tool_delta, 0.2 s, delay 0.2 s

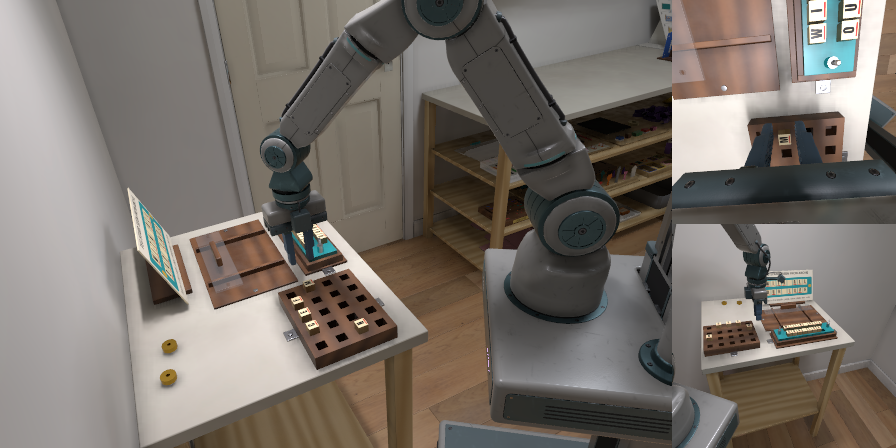R -114 527 780, 0 100 0, 91 0 41, 26. Base. Camera 615, -4 51 86, 100 8 0

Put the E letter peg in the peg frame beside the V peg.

R410468504500500500500 B500500500
